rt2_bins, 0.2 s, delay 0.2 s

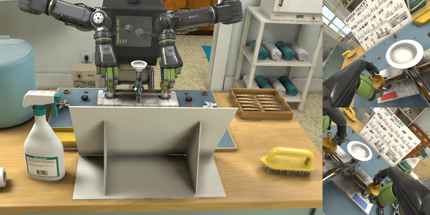R 491 -96 100, 0 1 -100, 98 19 0, 39, tips 17 20 124, 24 73 125, 6 75 125, -10 42 56, -22 41 52. L 493 107 98, 0 0 -100, -98 -18 0, 41, tips 14 -19 125, 24 -75 126, 5 -74 125, -10 -41 57, -22 -40 51. Base. Camera 1774 -72 744, -86 11 -50, 9 99 7

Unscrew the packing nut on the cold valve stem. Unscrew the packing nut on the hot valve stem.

0 128 129 128 127 128 59 151 128 128 128 127 129 128 128 128 128 128 128 131 128 127 129 129 128 129 128 127 58 149 128 128 128 128 128 128 128 128 128 128 128 132 128 129 130 128 128 128
